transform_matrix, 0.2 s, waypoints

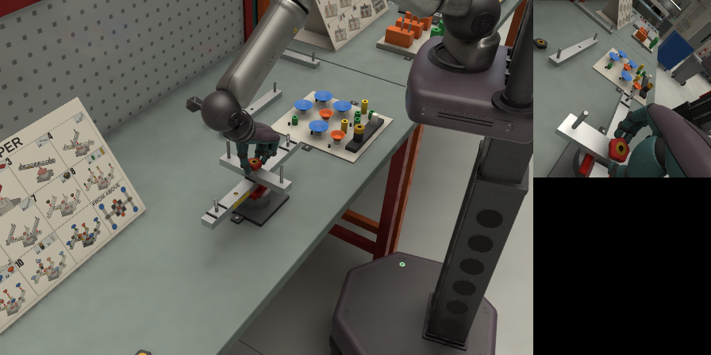R 443 288 126, 0 0 -100, -29 -96 0, 32, tips 13 21 124, 24 69 125, 6 68 125, -10 43 56, -22 42 50. Base. Camera 80 1179 909, 27 -71 -65, -94 -35 0
matrix: 0.958 -0.286 0.001 0.443 -0.286 -0.958 -0.004 0.288 0.002 0.004 -1.000 0.126; gripper: 0.032; thumb: 0.013 0.021 0.124; index: 0.024 0.069 0.125; middle: 0.006 0.068 0.125; ring: -0.010 0.043 0.056; little: -0.022 0.042 0.050
base: 0.000 0.000 0.000

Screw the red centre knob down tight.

matrix: 0.957 -0.290 -0.001 0.444 -0.290 -0.957 -0.003 0.289 0.000 0.003 -1.000 0.125; gripper: 0.044; thumb: 0.014 0.016 0.124; index: 0.023 0.075 0.126; middle: 0.006 0.076 0.125; ring: -0.010 0.041 0.060; little: -0.021 0.040 0.054
